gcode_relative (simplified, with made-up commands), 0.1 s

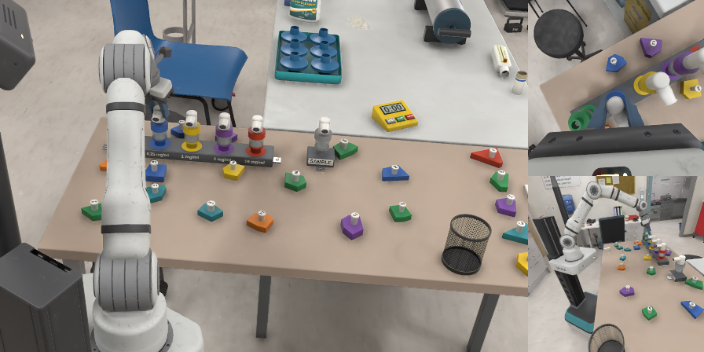R 622 385 134, 36 3 -93, 9 -100 0, 31. Base. Camera -646 -695 1109, 70 41 -58, 54 -84 5

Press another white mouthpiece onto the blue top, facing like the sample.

G91 G1 X-0.3 Y-0.2 Z-5.5 A0.0 B0.0 C0.0 S15.5
